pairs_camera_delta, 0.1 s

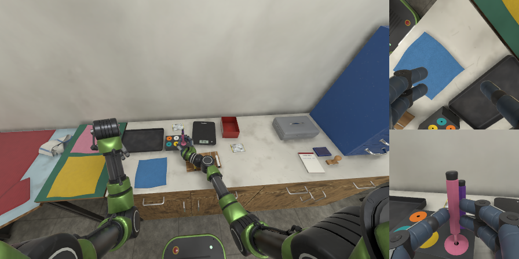R -71 62 924, -32 -65 69, 94 -27 19, 10, tips 0 -14 145, 12 14 146, -12 13 147. L -365 108 727, 0 66 75, -71 -53 46, 66, tips 0 42 145, 12 -41 146, -12 -41 146. Base. Camera 1690, 0 -65 -76

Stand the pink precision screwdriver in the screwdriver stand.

R: position x=+0 y=+13 z=+15 grip=-10 thumb thumb_x=+0 thumb_y=+8 thumb_z=-3 index index_x=+0 index_y=-6 index_z=-2 middle middle_x=+0 middle_y=-7 middle_z=-3 | L: grip=+1 thumb thumb_x=+0 thumb_y=+0 thumb_z=+0 index index_x=+0 index_y=+0 index_z=+0 middle middle_x=+0 middle_y=+0 middle_z=+0 | base forward=+0 left=+0 turn_left=+0.0
